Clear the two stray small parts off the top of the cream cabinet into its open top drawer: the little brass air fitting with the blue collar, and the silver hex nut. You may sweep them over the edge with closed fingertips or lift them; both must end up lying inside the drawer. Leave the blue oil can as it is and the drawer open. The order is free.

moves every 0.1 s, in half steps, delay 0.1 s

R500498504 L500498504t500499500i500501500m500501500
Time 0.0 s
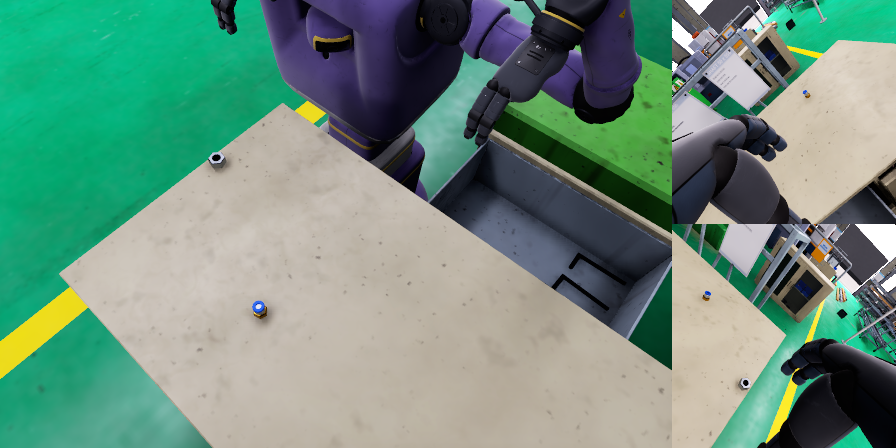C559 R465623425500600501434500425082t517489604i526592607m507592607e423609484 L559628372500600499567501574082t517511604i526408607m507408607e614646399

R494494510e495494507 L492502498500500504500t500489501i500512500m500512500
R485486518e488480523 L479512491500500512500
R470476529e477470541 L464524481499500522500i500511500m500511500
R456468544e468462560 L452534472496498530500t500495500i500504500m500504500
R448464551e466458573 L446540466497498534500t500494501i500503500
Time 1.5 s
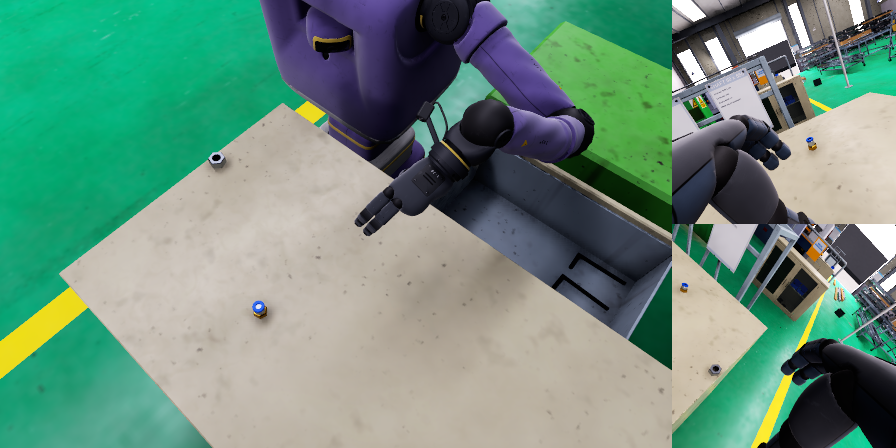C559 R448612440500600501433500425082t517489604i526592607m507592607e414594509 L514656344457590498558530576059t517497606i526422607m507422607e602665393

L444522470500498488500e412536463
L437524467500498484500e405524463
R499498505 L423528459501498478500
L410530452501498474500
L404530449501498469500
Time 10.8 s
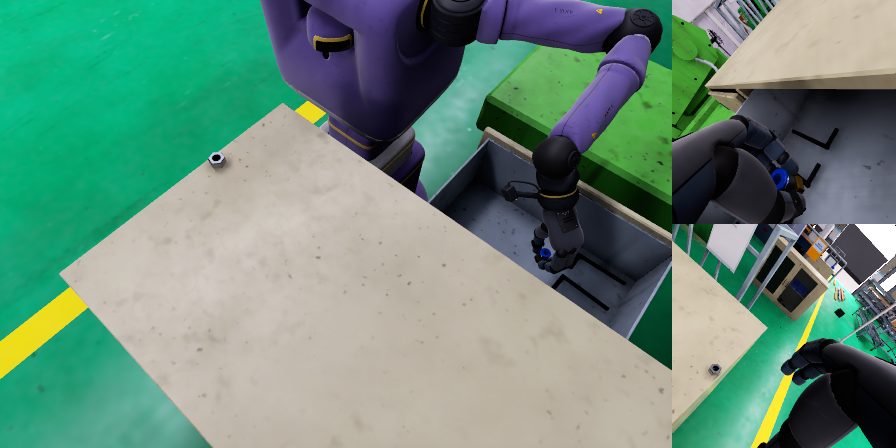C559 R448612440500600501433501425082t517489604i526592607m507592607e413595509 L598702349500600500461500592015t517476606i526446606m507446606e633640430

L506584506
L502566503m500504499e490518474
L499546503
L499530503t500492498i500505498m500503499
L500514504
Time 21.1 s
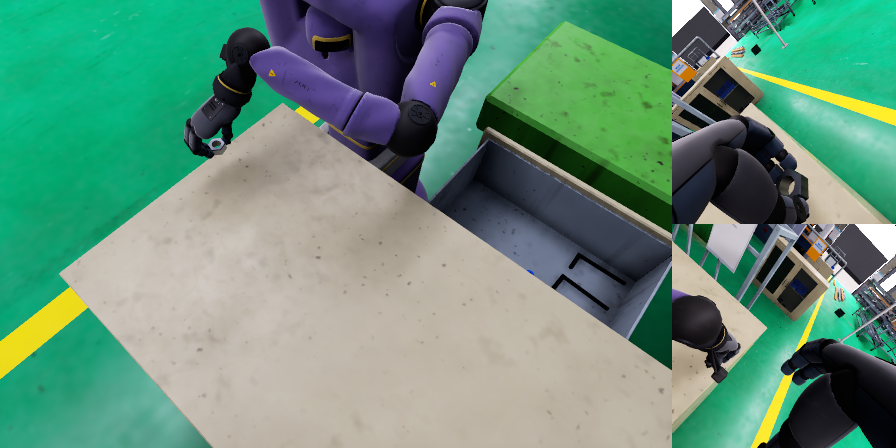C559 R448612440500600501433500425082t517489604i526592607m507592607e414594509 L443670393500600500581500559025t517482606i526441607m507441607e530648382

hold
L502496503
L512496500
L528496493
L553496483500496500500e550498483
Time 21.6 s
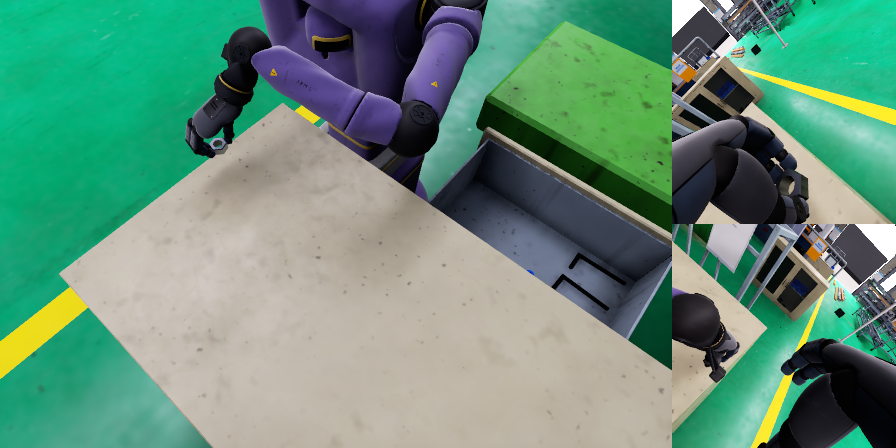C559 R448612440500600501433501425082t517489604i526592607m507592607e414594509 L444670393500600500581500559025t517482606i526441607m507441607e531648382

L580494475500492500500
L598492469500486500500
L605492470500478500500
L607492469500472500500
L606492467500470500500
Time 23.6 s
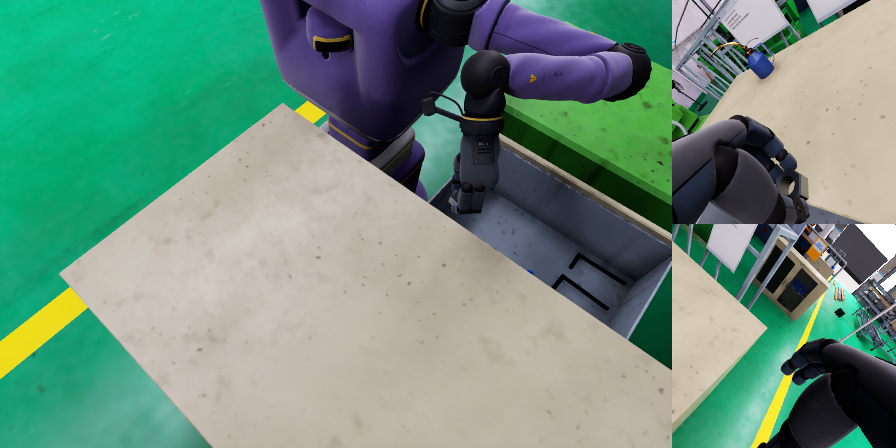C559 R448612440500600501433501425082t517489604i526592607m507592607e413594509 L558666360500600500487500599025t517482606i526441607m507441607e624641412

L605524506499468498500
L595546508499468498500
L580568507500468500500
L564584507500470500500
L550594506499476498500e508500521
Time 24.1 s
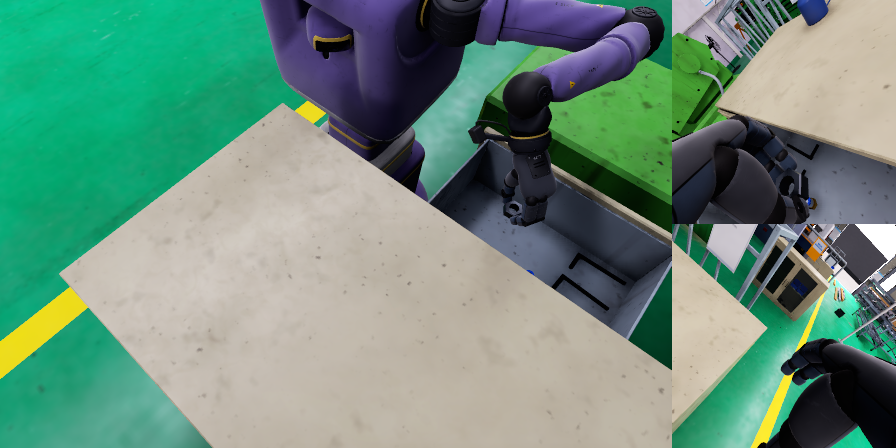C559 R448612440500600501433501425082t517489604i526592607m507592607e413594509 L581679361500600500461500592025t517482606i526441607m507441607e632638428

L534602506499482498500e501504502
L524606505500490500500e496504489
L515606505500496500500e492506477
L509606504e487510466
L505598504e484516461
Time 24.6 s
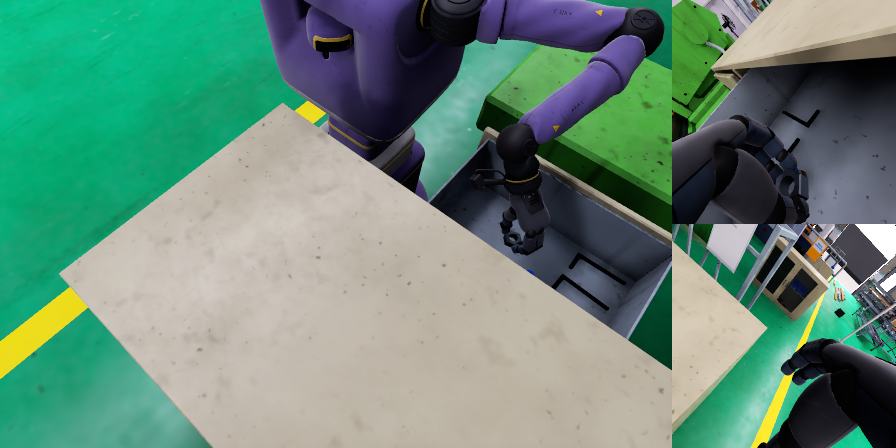C559 R448612440500600501433500425082t517489604i526592607m507592607e413594509 L588708361500600500450500587025t517482606i526441607m507441607e633639429

L500580504
L500558504
L500540504
L500524504
hold
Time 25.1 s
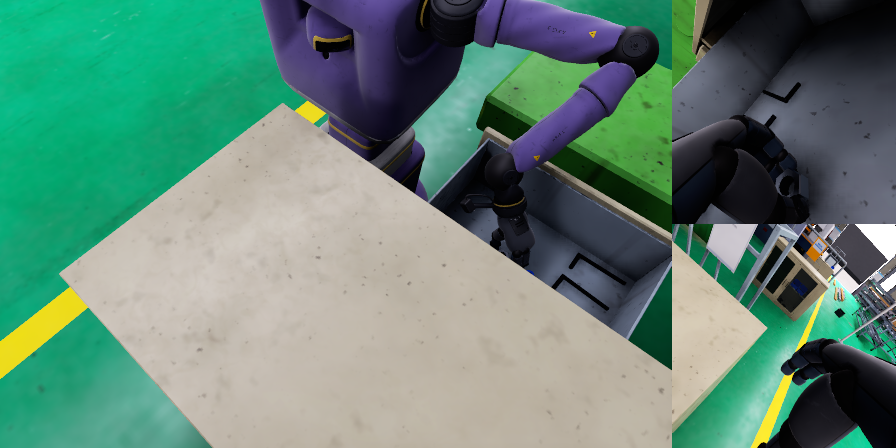C559 R448612440500600501433500425082t517489604i526592607m507592607e413594509 L588726362500600500450500587025t517482606i526441607m507441607e629642421

L501498502
hold
hold
hold
L499496503
L497496502
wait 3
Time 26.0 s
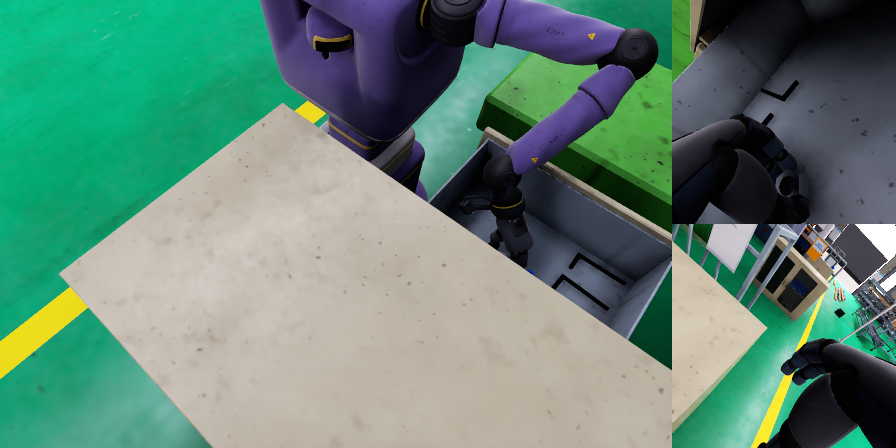C559 R448612440500600501433501425082t517489604i526592607m507592607e413594509 L588727362500600500450500587025t517482606i526441607m507441607e629642420

L499494503t500494499i500504499m500502499
Lt501500500i500499500m500499500
L501494502t500502500i500498500m500498500
Lt500504500i500496500m500496500
Lt500508500i500491500m500491500
L500494504t500506500m500493500
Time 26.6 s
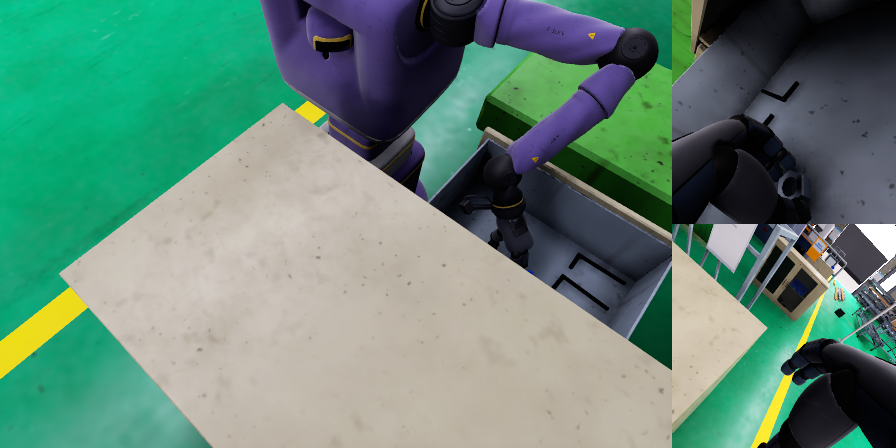C559 R448612440500600501433501425082t517489604i526592607m507592607e413594509 L588726361500600500450500587034t517486606i526436607m507436607e629642420

L500482504t500503500i500495500
L499464503t500503500i500496500m500496500
L498438501t500509500i500491500m500491500
L498414501
L501400502e516492539
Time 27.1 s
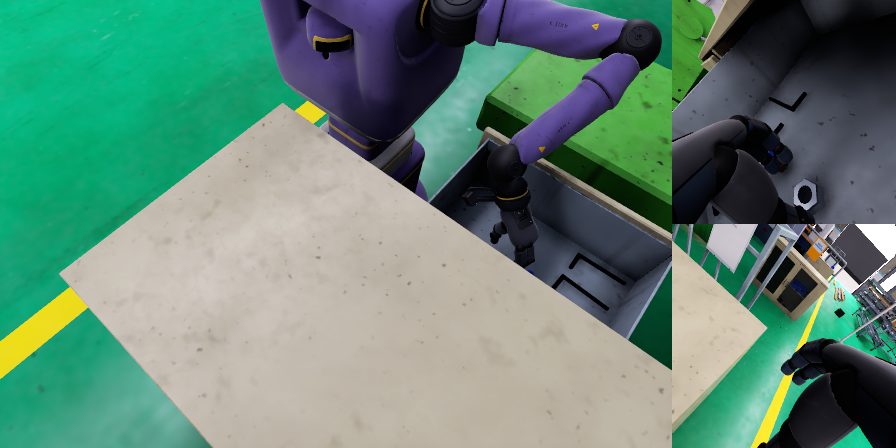C559 R448612440500600501433501425082t517489604i526592607m507592607e413594509 L588717361500600500450500587052t517494606i526426607m507426607e630640423

L501396502
L498394501
L498394501
L500394500e501500509
L498396501e501504502
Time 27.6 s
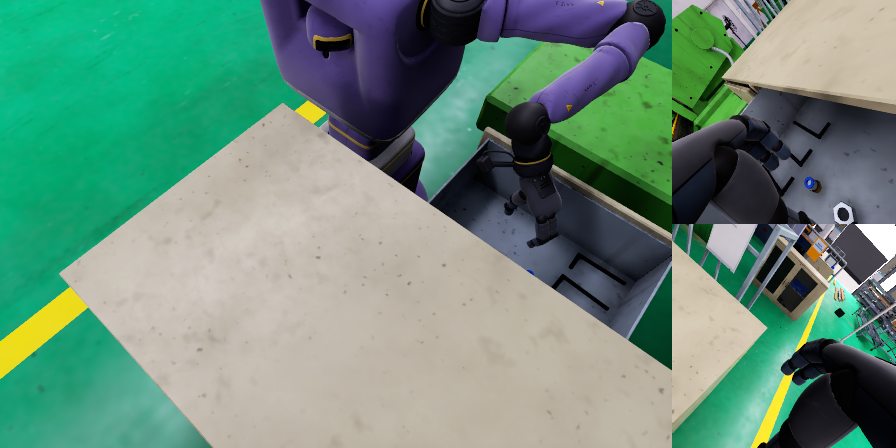C559 R448612440500600501433501425082t517489604i526592607m507592607e413594509 L588689362500600500450500587060t517498606i526423607m507423607e634637432

L498400501t500499500e498502492
L499406503e497500488
L499428503500498500500
L499450503
L501474502
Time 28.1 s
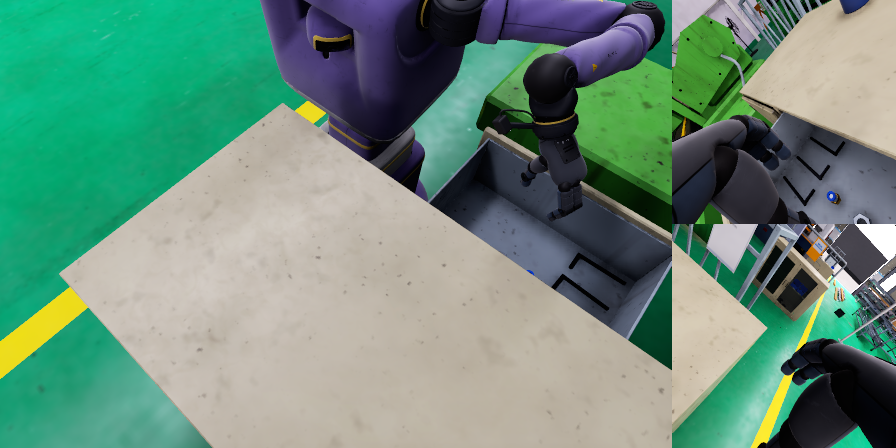C559 R448612440500600501433500425082t517489604i526592607m507592607e413594509 L588666362500600500450500586059t517498606i526423607m507423607e633638431

L499490503
hold
hold
hold
hold
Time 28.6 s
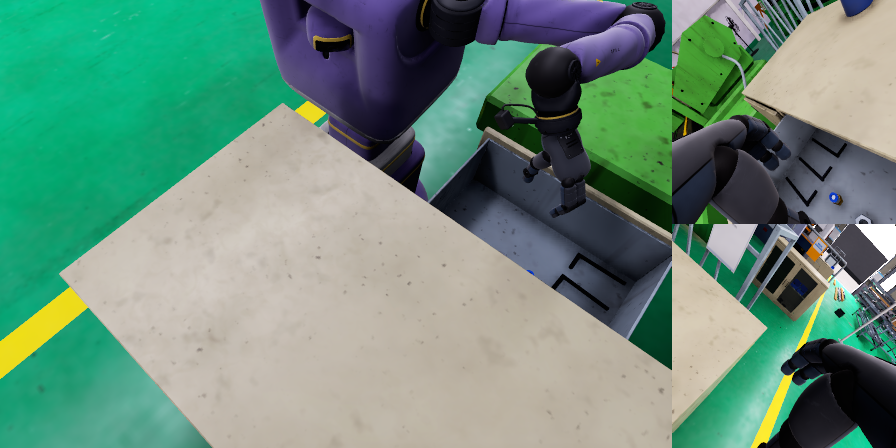C559 R448612440500600501433501425082t517489604i526592607m507592607e413594509 L588664362500600500450500586059t517498606i526423607m507423607e633638430

hold
hold
hold
hold
hold
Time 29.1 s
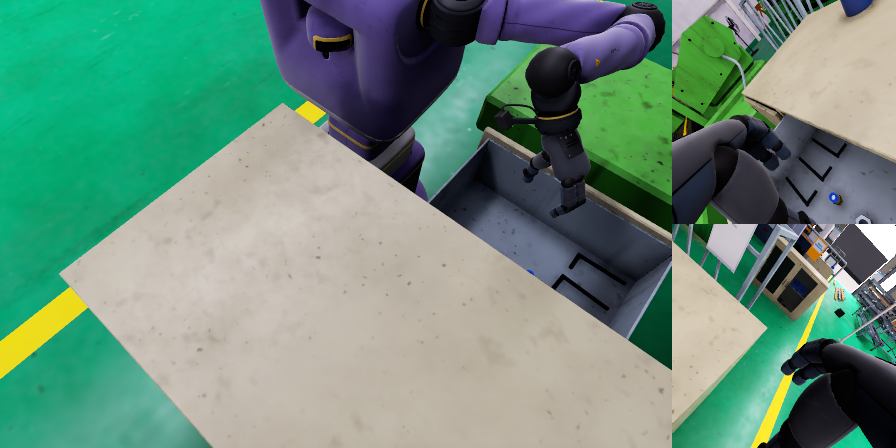C559 R448612440500600501433501425082t517489604i526592607m507592607e413594509 L588664362500600500450500586059t517498606i526423607m507423607e633638430

done
